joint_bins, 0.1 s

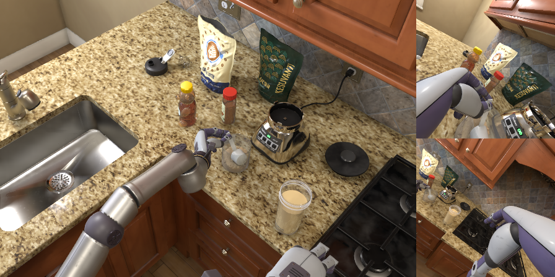R joints -54 -6 75 -57 98 44, 334 -282 453, 17 -9 -98, 95 -25 19, 106, tips 16 -12 136, 28 115 137, 5 116 138, -18 116 134. L joints -15 62 37 101 -30 -36, 854 75 129, 82 -47 -34, -48 -88 5, 0, tips 18 -45 136, 23 -60 138, 5 -57 137, -11 -28 71. Camera 12 -277 1176, 58 29 -76, 45 -89 1

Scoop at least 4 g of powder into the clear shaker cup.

128 128 128 128 128 128 255 128 128 128 128 128 128 128 128 128 128 128 128 127 128 131 116 128 137 0 128 128 128 128 128 128 128 128 128 128 128 128
